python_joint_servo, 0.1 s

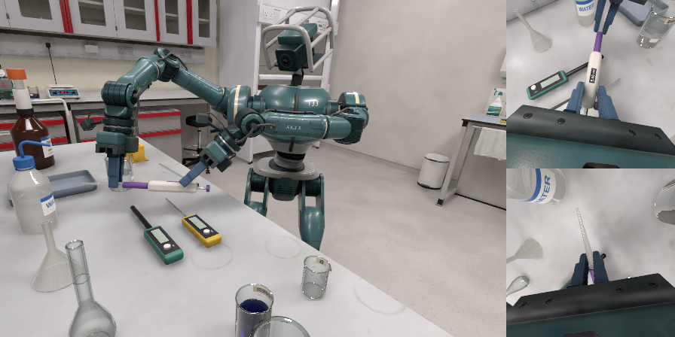R joints -43 134 24 75 -55 60 90, 559 -444 85, 25 -3 -97, -96 -11 -25, 11. L joints 92 -14 -86 53 92 -47 157, 536 -274 96, 26 -68 -68, -96 -12 -25, 25. Torso joints 325. Camera 1151 -69 372, -93 -7 -35, -9 99 5
right.servo_j([-0.745, 2.339, 0.411, 1.305, -0.956, 1.055, 1.568])
right.gripper.move(0.011)
left.servo_j([1.612, -0.242, -1.498, 0.922, 1.604, -0.826, 2.736])
left.gripper.move(0.025)
torso.move(0.325)

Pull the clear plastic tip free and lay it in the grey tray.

right.servo_j([-0.748, 2.337, 0.404, 1.289, -0.966, 1.056, 1.554])
right.gripper.move(0.000)
left.servo_j([1.614, -0.233, -1.499, 0.933, 1.602, -0.831, 2.740])
left.gripper.move(0.000)
